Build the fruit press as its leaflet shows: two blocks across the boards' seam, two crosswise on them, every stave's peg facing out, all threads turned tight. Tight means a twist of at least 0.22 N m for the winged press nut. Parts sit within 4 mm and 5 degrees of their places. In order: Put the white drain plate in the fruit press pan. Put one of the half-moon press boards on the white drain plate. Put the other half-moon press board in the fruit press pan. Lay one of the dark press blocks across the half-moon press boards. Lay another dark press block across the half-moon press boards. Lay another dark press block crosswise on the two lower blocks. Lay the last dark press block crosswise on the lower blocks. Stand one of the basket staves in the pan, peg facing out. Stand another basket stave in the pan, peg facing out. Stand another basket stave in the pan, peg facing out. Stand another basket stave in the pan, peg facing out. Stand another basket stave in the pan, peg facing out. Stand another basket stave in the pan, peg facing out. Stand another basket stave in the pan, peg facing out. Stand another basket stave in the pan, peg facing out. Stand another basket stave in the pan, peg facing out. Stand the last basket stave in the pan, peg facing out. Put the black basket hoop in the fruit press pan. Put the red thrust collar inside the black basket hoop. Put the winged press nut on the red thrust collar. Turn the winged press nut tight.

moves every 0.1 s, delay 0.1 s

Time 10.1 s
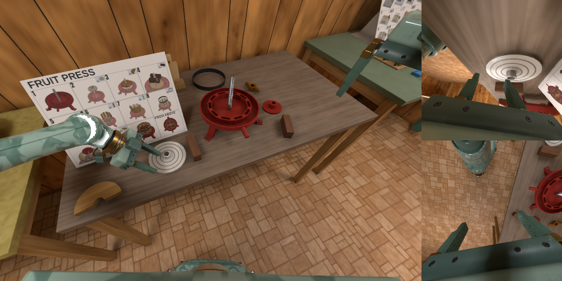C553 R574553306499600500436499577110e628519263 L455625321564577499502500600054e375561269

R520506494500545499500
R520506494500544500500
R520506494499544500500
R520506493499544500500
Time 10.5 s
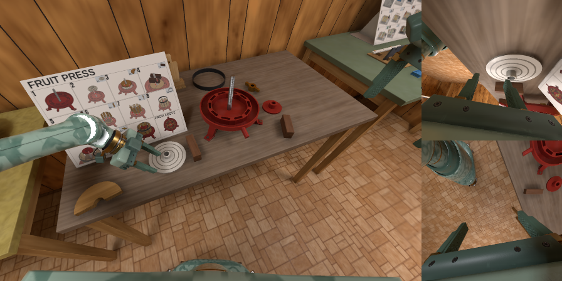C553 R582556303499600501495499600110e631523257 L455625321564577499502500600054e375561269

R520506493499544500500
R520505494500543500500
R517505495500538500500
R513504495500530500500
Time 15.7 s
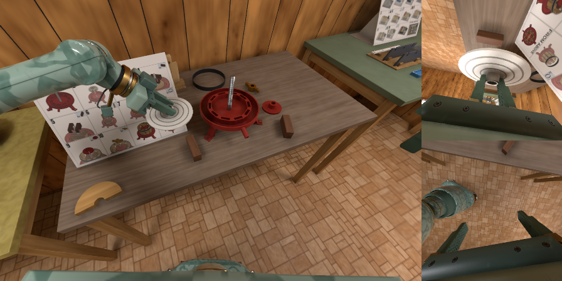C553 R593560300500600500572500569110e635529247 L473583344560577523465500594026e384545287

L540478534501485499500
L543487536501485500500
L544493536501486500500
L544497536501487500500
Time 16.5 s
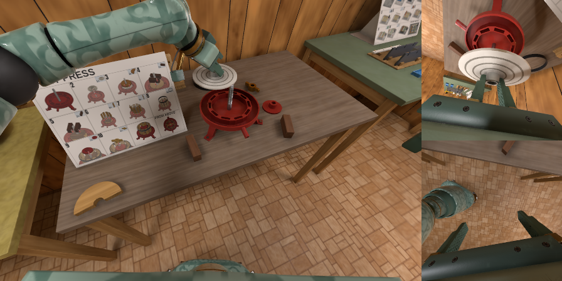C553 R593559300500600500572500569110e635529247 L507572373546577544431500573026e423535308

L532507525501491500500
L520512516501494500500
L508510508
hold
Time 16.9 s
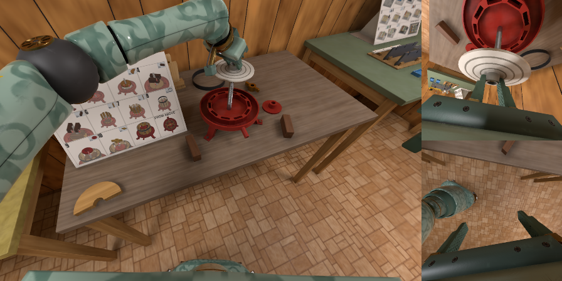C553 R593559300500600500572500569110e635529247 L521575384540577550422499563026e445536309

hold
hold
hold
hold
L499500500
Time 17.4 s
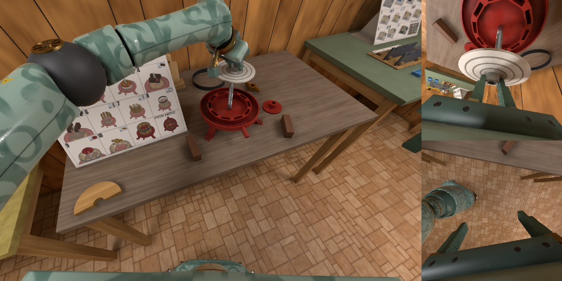C553 R593559300500600500572500569110e635529247 L522576385539577550422499563026e446536309

L499501500
hold
hold
hold
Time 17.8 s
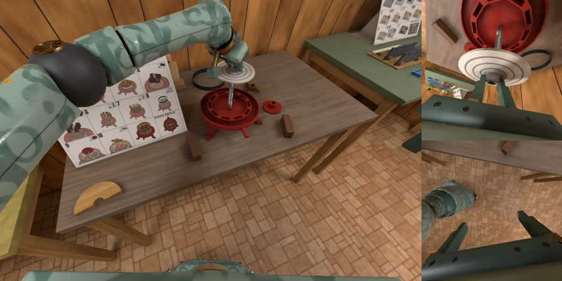C553 R593559300500600500572500569110e635529247 L522576385539577550422499563026e446537309

L498503499
L497508500501500499500
L497510500
L499509500
L500508499
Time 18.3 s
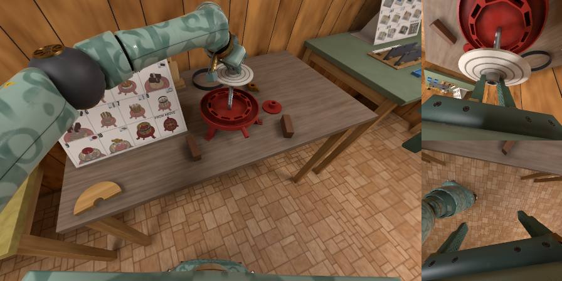C553 R593559300500600500572500569110e635529247 L521579385540576551422499562026e445538309

L501507499
hold
hold
hold
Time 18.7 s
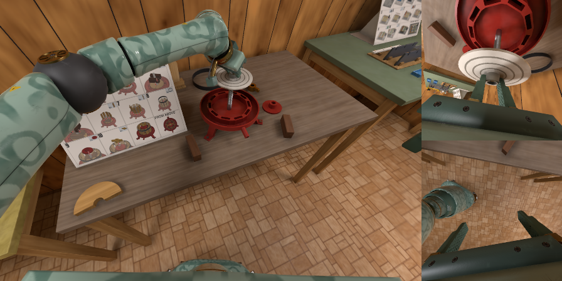C553 R593559300500600500572500569110e635529247 L521582385540576551422500562026e445540309

hold
hold
L500499499
L500498499
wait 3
L500513499e501503500
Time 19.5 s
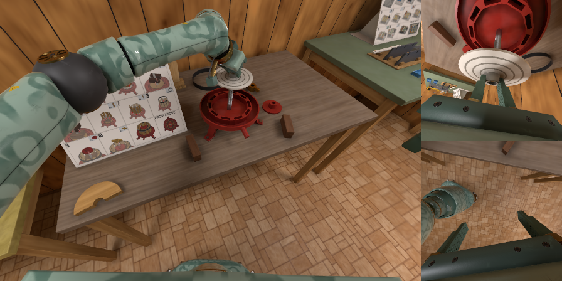C553 R593559300500600500572500569110e635529247 L521582385540576551422499563026e445540309

L500527499
L500537499
L501540498
L501541498
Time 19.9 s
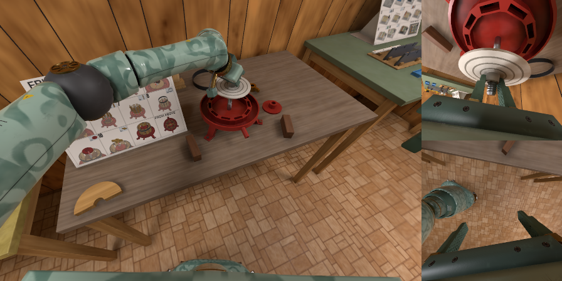C553 R593559300500600500572500569110e635529247 L521593385540576551422499562026e446544309

L501541498
L501541498
L501539497
L501531497
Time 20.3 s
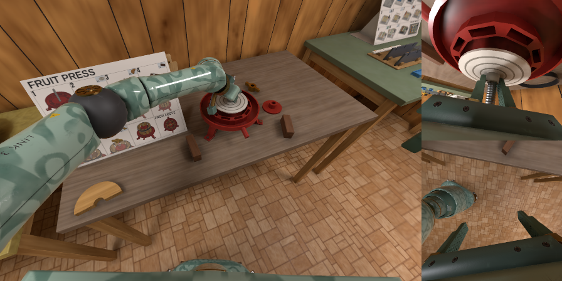C553 R593559300500600500572500569110e635529247 L521611385540576551422499562026e449554307

L501521497
L501510497
hold
hold
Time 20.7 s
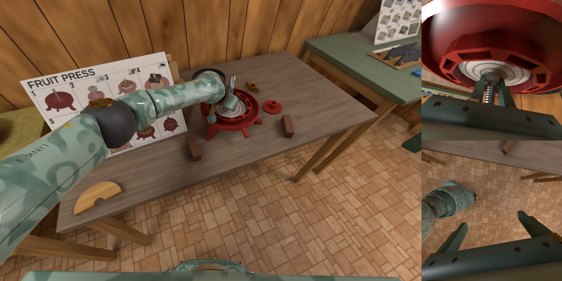C553 R593559300500600500572500569110e635529247 L521618385540576551422499562026e452559305

L502500498499500500520
hold
hold
L499499499
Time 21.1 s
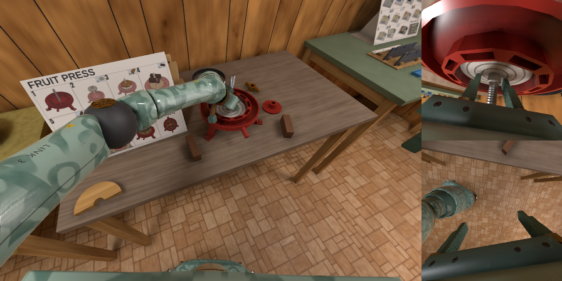C553 R593559300500600500572500569110e635529247 L521618385540576551422500562046e452559305

hold
hold
hold
L496487495e485489505
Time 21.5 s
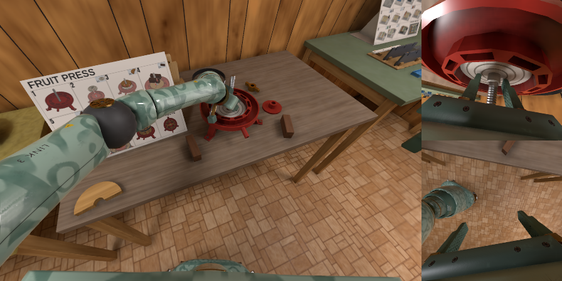C553 R593559300500600500572500569110e635529247 L521618385540577551422500562046e452559305

L491474489
L481469482499501502500
L474474475497502503500
L465487470494503505500
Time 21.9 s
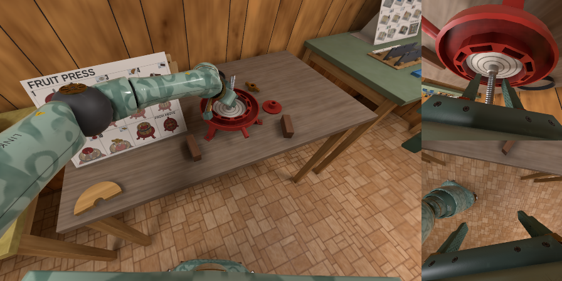C553 R593559300500600500572500569110e635529247 L516609379539577550422499563046e442553307

L458501466492504506540
L455508464490505507540
L454510463490505508540e459490492
L454510463490505509515
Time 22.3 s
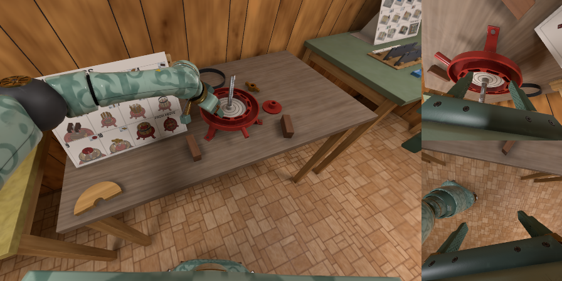C553 R593559300500600500572500569110e636529247 L500609365535585539426500567088e423549307

L453509463491504509500
L453509463491504509500
L453509463491504509500
L453509463491505509500
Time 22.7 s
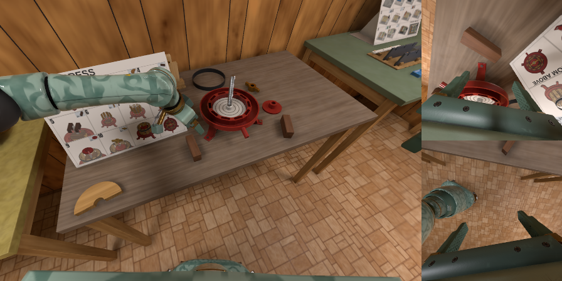C553 R593559300500600500572500569110e635529247 L481613350526593527430499571094e407545302

L453509463491505509500
L453509462491504509500
L453509463491504509500
L452509463491504509500
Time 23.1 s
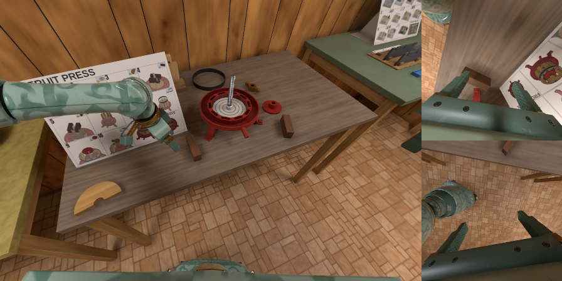C553 R593559300500600500572500569110e635529247 L462616336516598515435499576094e394543295

L452508463491504510500
L453508463492505510500
L453508463492505510500e477494477
L452508463492504510500e478496475
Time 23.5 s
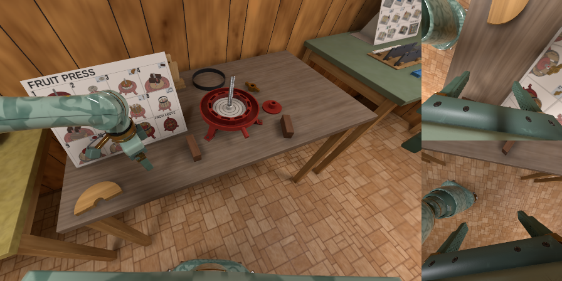C553 R593559300500600500572500569110e635529247 L442619321504600504440499580094e383542285

L452508464492504510500e479497474
L452508463493504510500
L455508465493504510500
L466512474495503508500
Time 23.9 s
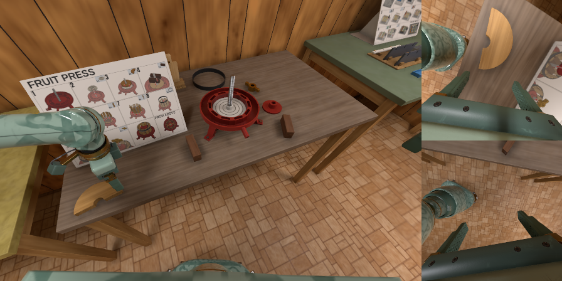C553 R593559300500600500572500569110e635529247 L423622306491599494445500584094e373540274

L479517484496502505500
L491513492
L497505497
hold
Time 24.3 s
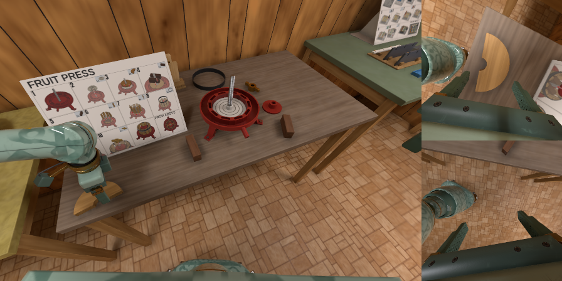C553 R593559300500600500572500569110e635529247 L416628300485598490447500585094e370542269

hold
L498506500
L497513500500500501500
L497516500
L499513500
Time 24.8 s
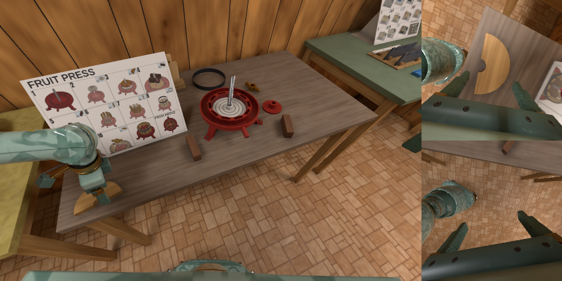C553 R593559300500600500572500569110e635529247 L415630300484598490447500585094e371543269

L499508499
hold
hold
L500499500500499500460
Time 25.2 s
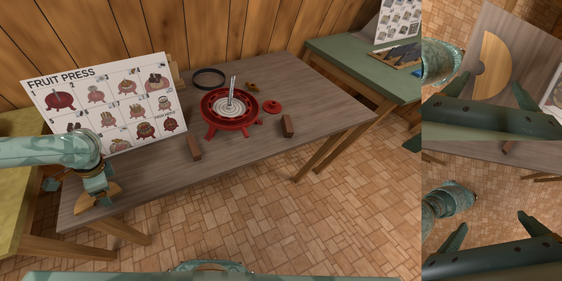C553 R593559300500600500572500569110e635529247 L414634300484598490447500585094e371545270

L500499500500499500460
L500500500500500500460
L500500500500501500490
L500500500500500500490
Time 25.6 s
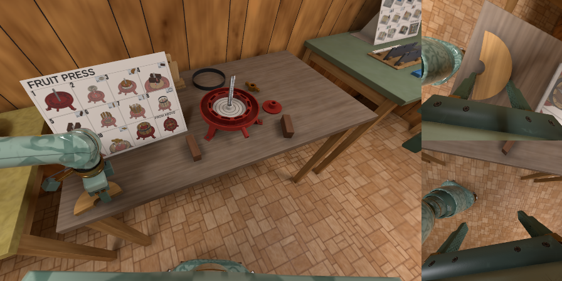C553 R593559300500600500572500569110e635529247 L414634300484598490446500584066e371545270

L500500500500500500490
hold
hold
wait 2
L504485502500502500500
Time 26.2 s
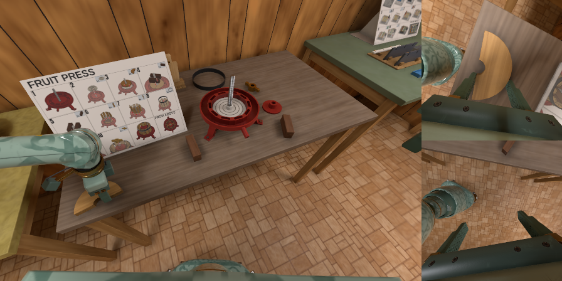C553 R593559300500600500572500569110e635529247 L414634300484598490447500585066e371545270

L510469505500504500500
L521460512500509500500
L531459518500514500500
L537458522500517501500e523478533
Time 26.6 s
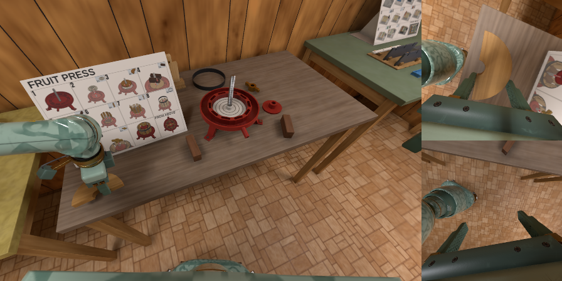C553 R593559300500600500572500569110e636529247 L420622304483598492455500589066e372541272

L538458522500518501500
L537458522500518500500
L537459522500518500500
L537459522500517500500
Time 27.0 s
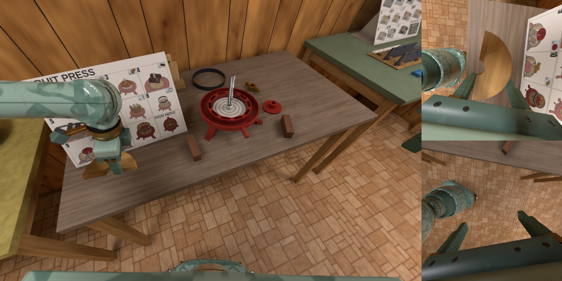C553 R593559300500600500572500569110e635529247 L436605313481598497479499598066e382532284

L537459522500517500500
L537459522500517500500
L537459521500518500500
L537459521500518500500
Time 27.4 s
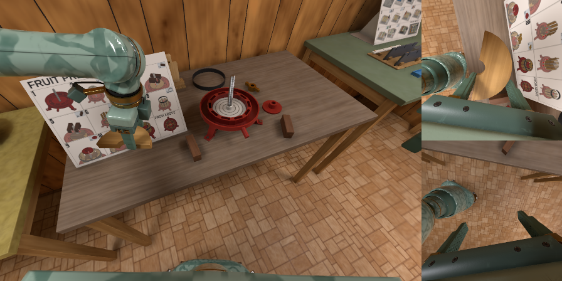C553 R593559300500600500572500569110e635529247 L451588322481598501504500600066e394522294

L537459521500517500500
L537459522500517500500
L537459522501518500500
L537459521501518500500
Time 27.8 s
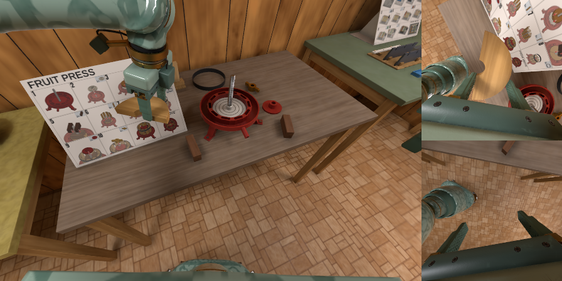C553 R593559300500600500572500569110e635529247 L466571331482598505530501596066e409514299

L536460520501517500500
L530467517501514500500
L522476513501510500500
L511487507501505500500
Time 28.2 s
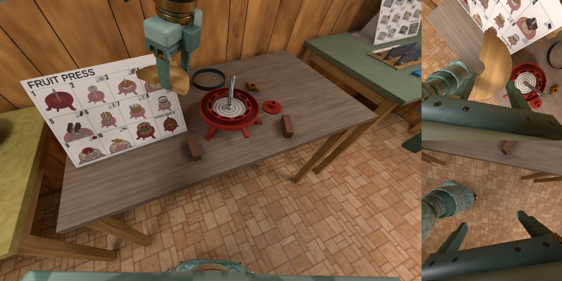C553 R593559300500600500572500569110e635529247 L480557339483598509550500586066e423508302

L503494502
hold
L499500499500500500500
L500500499
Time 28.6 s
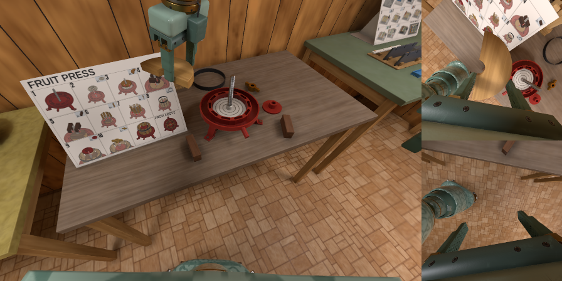C553 R593559300500600500572500569110e635529247 L482554341484598511553499585066e427507302

hold
B501501498
B503503493
B507507485
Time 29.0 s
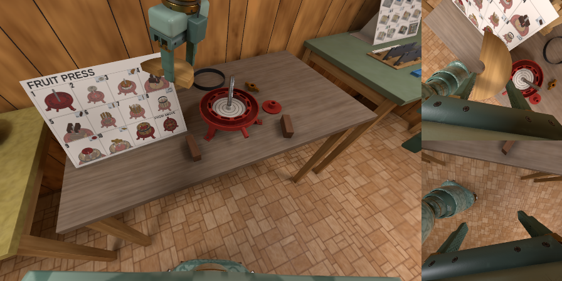C553 R593559300500600500572500569110e635529247 L482554340484598511553500585066e427507302

B511511476
B514514468
B518517460
B521520454
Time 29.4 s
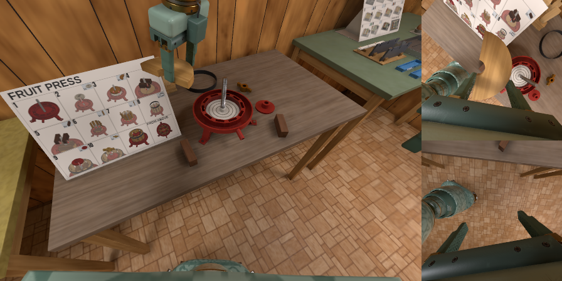C553 R593559300500600500572500569110e636529248 L482554340484598510553500585066e426507300

B523523448
B525525444
B528526440
B529527438
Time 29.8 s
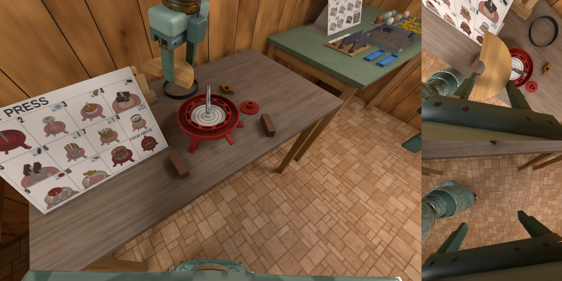C553 R593559300500600500572500569110e636529248 L482554340484598510553500585066e426507299

B529527437
B529527437
B529527438
B527526441
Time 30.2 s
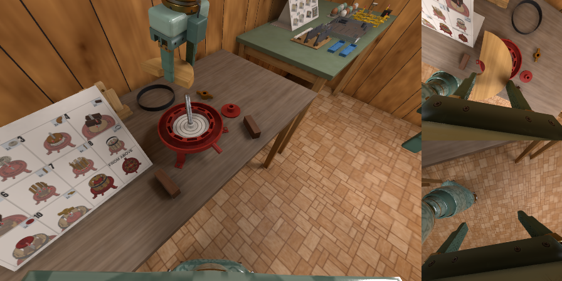C553 R593559300500600500572500569110e636529248 L482554340484598510553500585066e426507299

B525524445
B523522450
B521519455
B517516462
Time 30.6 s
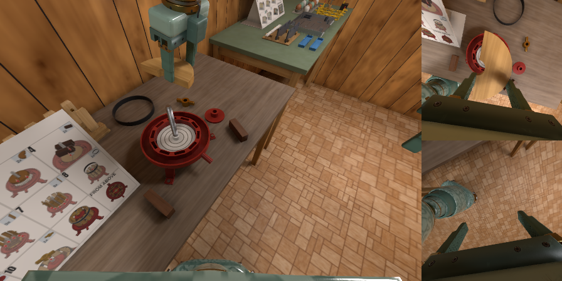C553 R593559300500600500572500569110e636529248 L482554340484598510553500585066e426507300

B514514469
B510510478
B506506486
hold
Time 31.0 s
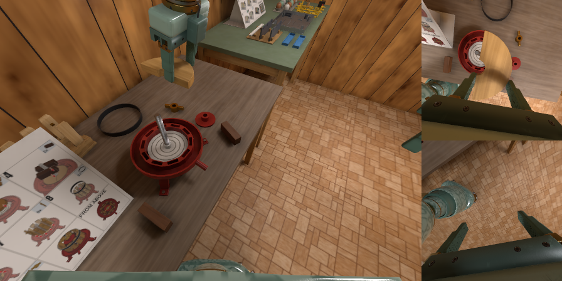C553 R593559300500600500572500569110e636529247 L482554340484598510553500585066e427507301

hold
hold
hold
hold
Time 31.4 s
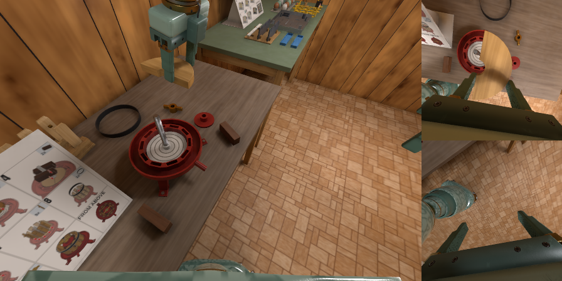C553 R593559300500600500572500569110e635529247 L482554340484598511553500585066e427507302

hold
L500502499
L500514500
L500529500
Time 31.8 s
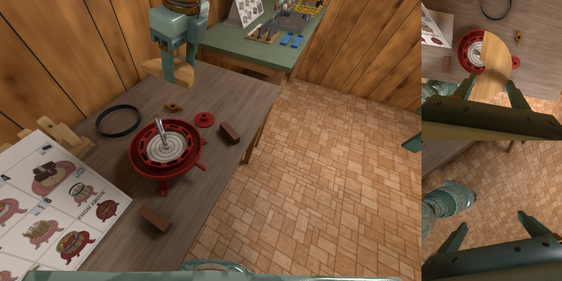C553 R593559300500600500572500569110e635529247 L482555340484598511553500585066e427507302

L500543501
L499551501
L499554500
L500554500
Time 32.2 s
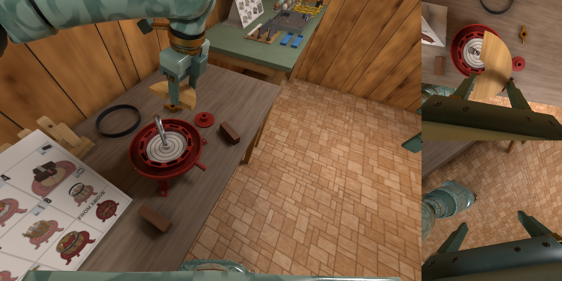C553 R593559300500600500572500569110e635529247 L482574341484598510552500585066e425517305

L500554500
L499554500
L494551499
L489545498
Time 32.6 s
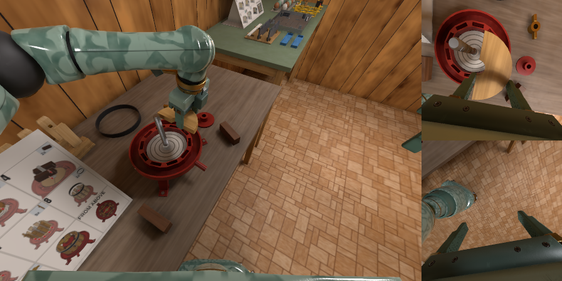C553 R593559300500600500572500569110e635529247 L482597341484598510552500585066e425532308

L484534497
L482522497
L488511497500501501500
hold
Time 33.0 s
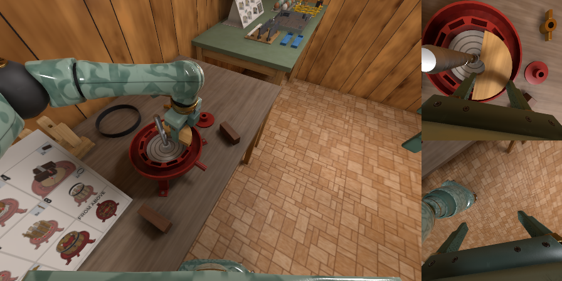C553 R593559300500600500572500569110e635529247 L476610340484598510552500585066e420541307

hold
hold
L492502497500499499500
L485505494500498498500
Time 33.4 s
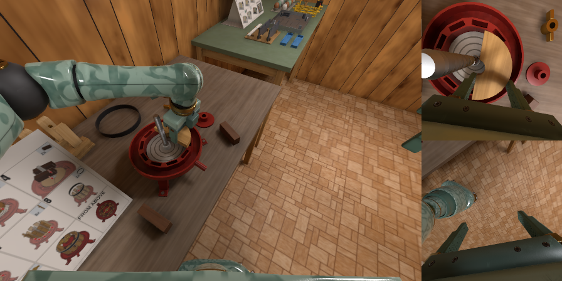C553 R593559300500600500572500569110e635529247 L475610340483598510553500585066e419542307

L488506495
L495505498
L500507500
L500509500
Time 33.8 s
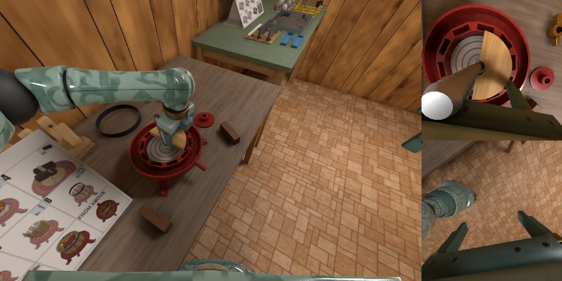C553 R593559300500600500572500569110e635529247 L471613338485598510552499586066e415544305

L500506499
hold
hold
hold
L500499500501500500510
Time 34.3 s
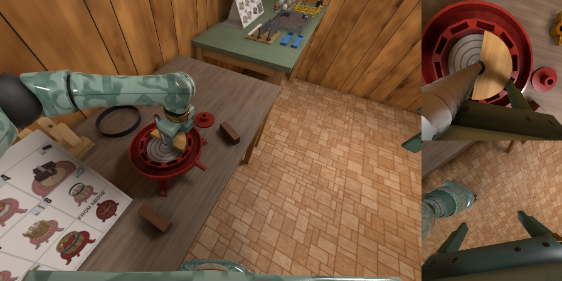C553 R593559300500600500572500569110e635529247 L471615338485598510552499586066e415545305

L500500500501500500509
L500500499500500500500
hold
hold
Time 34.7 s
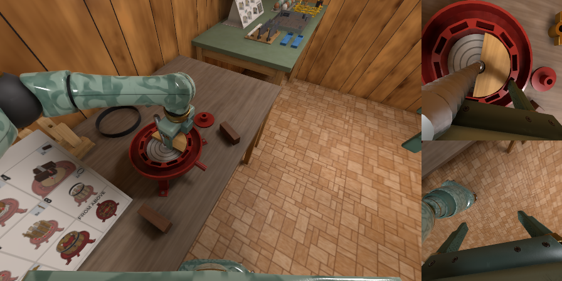C553 R593559300500600500572500569110e635529247 L471615338485598511552499586075e415545305

L499499500
hold
hold
hold
L505487500
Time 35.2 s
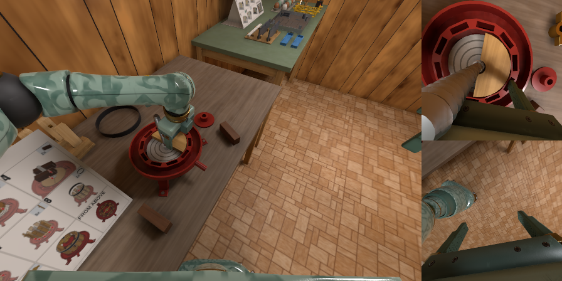C553 R593559300500600500572500569110e635529247 L471615338485598510552499586075e415545305

L510473500
L516460501
L517454501
L511450501
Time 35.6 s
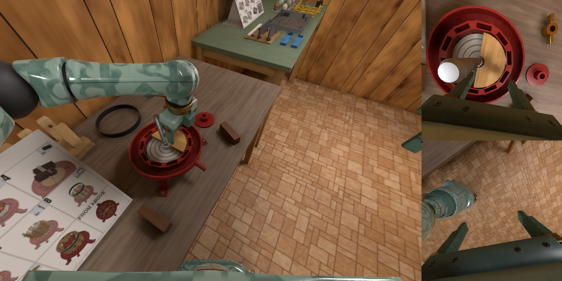C553 R593559300500600500572500569110e635529247 L475606339485598511552499586075e417539306

L504448499500500500507
L500447499
L500448499
L500458500
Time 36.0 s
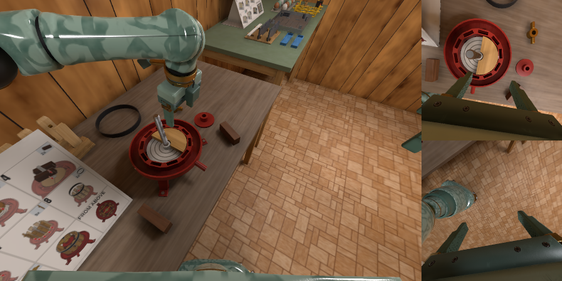C553 R593559300500600500572500569110e635529247 L478584339485598511552498585082e419525306

L500469500
L500484500
L500494499
hold
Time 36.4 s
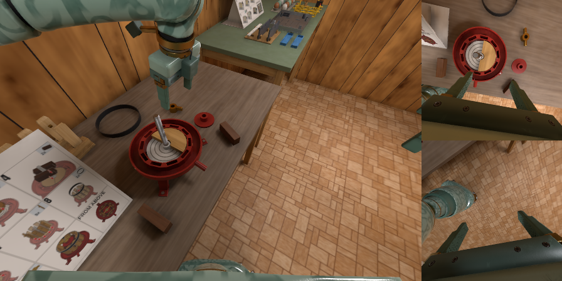C553 R593559300500600500572500569110e635529247 L478571339485598511552499586082e420516304

hold
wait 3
L500501500
hold
hold
